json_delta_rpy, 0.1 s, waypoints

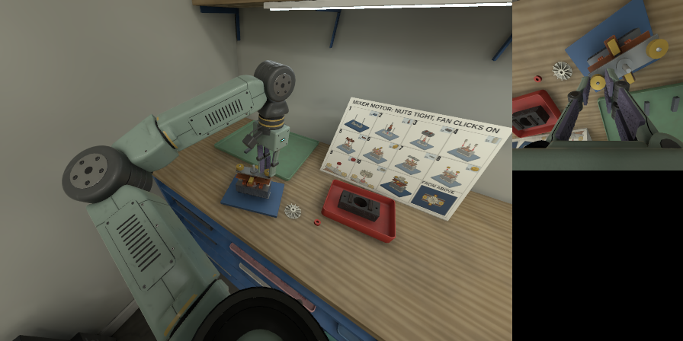R 636 -12 1003, 0 0 -100, 71 70 0, 22. Base. Head 3 42. Camera 240 4 1350, 74 4 -67, 5 -100 0

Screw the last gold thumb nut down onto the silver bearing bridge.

{"arm": {"position": {"x": 1.0, "y": -0.6, "z": -0.7}, "rotation": {"roll": 0.0, "pitch": 0.0, "yaw": 5.7}, "grip": 0.11}, "base": {"forward": 0.1, "left": -0.3, "turn_left": -0.1}, "head": {"pan": 0.1, "tilt": -0.5}}
